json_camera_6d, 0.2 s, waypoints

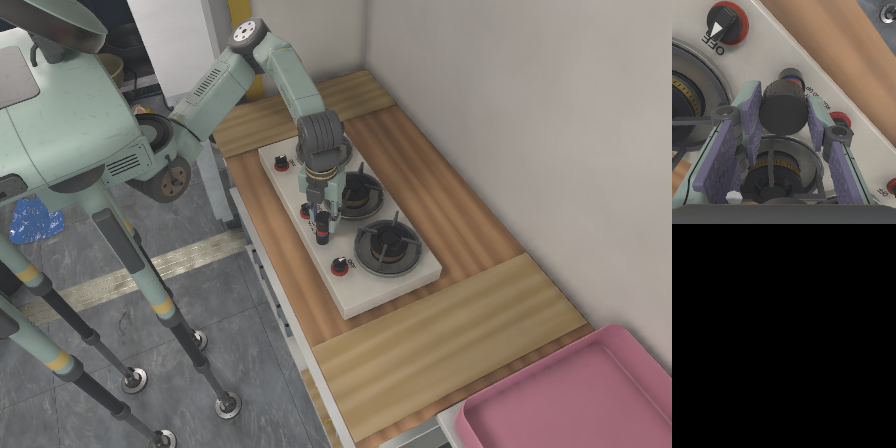R -26 -15 1032, 1 61 79, -94 -27 23, 36. Base. Camera 1763, -1 -61 -79
{"arm": {"position": [-0.026, -0.015, 1.032], "rotation": [-0.353, 0.741, -0.571, -0.935, -0.272, 0.226], "gripper": 0.036}, "base": [0.000, 0.000, 0.000]}

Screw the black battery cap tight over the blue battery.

{"arm": {"position": [-0.032, -0.013, 1.044], "rotation": [-0.292, 0.756, -0.586, -0.956, -0.227, 0.185], "gripper": 0.000}, "base": [0.000, 0.000, 0.000]}
